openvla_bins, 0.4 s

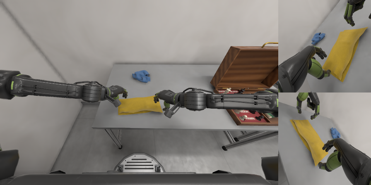R 125 72 540, -3 56 83, -55 -70 45, 48, tips 15 15 124, 24 79 126, 6 79 125, -10 40 66, -21 39 60. L -107 47 562, 5 59 81, -49 72 -49, 49, tips 15 -15 124, 23 -79 125, 6 -79 125, -10 -40 66, -21 -39 60. Base. Head 0 49. Camera 531, 0 -66 -75

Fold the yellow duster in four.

123 126 126 125 99 86 134 128 127 128 128 128 128 128 128 128 128 128 128 128 128 128 129 118 135 121 155 162 134 128 128 128 128 127 128 128 127 128 128 128 128 128 128 128 128 128 128 128 128
